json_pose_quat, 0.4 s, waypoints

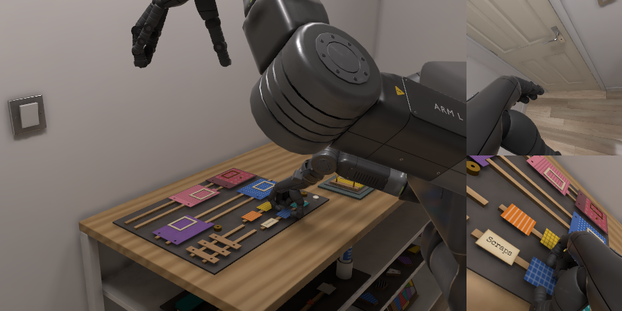R 293 -450 9, 0 -1 -100, 82 -57 0, 18, tips 17 23 107, 17 69 108, 6 43 74, -10 41 66, -21 39 60. L 466 82 531, 0 0 -100, -100 0 0, 96, tips 15 12 123, 21 -106 124, 4 -106 125, -13 -107 122, -28 -104 102. Base. Camera 331 787 646, 8 -93 -35, -100 -9 0
{"right": {"position": [0.293, -0.450, 0.009], "rotation": [0.001, 0.886, 0.464, -0.003], "gripper": 0.018, "thumb": [0.017, 0.023, 0.107], "index": [0.017, 0.069, 0.108], "middle": [0.006, 0.043, 0.074], "ring": [-0.010, 0.041, 0.066], "little": [-0.021, 0.039, 0.060]}, "left": {"position": [0.466, 0.082, 0.531], "rotation": [0.001, 0.707, -0.707, 0.000], "gripper": 0.096, "thumb": [0.015, 0.012, 0.123], "index": [0.021, -0.106, 0.124], "middle": [0.004, -0.106, 0.125], "ring": [-0.013, -0.107, 0.122], "little": [-0.028, -0.104, 0.102]}, "base": [0.000, 0.000, 0.000]}

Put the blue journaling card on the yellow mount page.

{"right": {"position": [0.293, -0.451, 0.014], "rotation": [0.000, 0.888, 0.460, 0.000], "gripper": 0.003, "thumb": [0.017, 0.026, 0.105], "index": [0.018, 0.064, 0.106], "middle": [0.006, 0.043, 0.068], "ring": [-0.010, 0.041, 0.062], "little": [-0.020, 0.039, 0.056]}, "left": {"rotation": [0.000, 0.707, -0.707, -0.001]}}
